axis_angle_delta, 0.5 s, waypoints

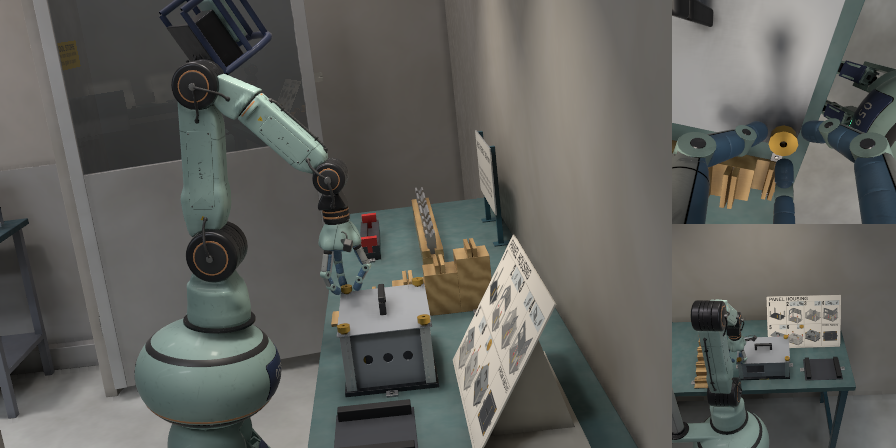R 255 -24 1013, 0 0 -100, -96 27 0, 35, tips 0 -25 147, 23 13 147, -22 13 146. Base. Camera 393 -1929 1636, -7 97 -24, 99 4 -13

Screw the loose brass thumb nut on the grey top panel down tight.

position: 0.0 0.0 0.0; rotation: 0.28 0.67 -0.68 0.1; gripper: 1.9; thumb: 0.0 0.8 0.0; index: -0.9 -0.5 0.0; middle: 0.7 -0.4 0.0
